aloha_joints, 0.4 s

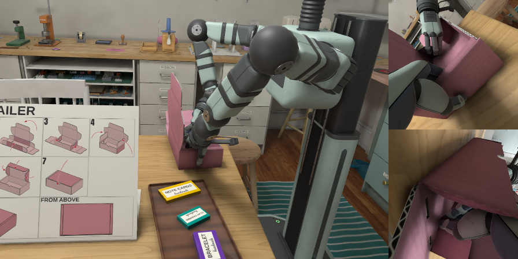R joints 99 20 10 125 -58 36 -164, 418 -60 758, 76 8 -64, -7 100 4, 0, tips 17 32 104, 18 44 106, 5 40 103, -10 36 100. L joints 115 39 24 119 -2 -8 -104, 383 120 765, 1 -7 -100, -14 99 -7, 12, tips 13 -30 103, 18 -53 105, 3 -55 104, -11 -61 102. Torso joints 657. Base. Camera 514 985 1271, -12 -90 -41, -99 10 6
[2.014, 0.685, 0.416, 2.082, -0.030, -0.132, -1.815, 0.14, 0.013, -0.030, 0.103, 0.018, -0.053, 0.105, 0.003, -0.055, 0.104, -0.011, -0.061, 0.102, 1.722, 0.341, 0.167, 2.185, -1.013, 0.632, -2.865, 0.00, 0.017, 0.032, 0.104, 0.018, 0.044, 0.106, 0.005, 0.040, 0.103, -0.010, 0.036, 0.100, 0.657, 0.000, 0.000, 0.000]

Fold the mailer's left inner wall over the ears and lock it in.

[2.010, 0.681, 0.420, 2.078, -0.032, -0.133, -1.812, 0.01, 0.016, -0.051, 0.094, 0.017, -0.039, 0.100, 0.003, -0.049, 0.103, -0.011, -0.056, 0.101, 1.646, 0.353, 0.179, 2.137, -1.077, 0.610, -2.957, 0.00, 0.018, 0.063, 0.086, 0.015, 0.020, 0.094, 0.004, 0.035, 0.101, -0.010, 0.035, 0.100, 0.655, 0.000, 0.000, 0.000]
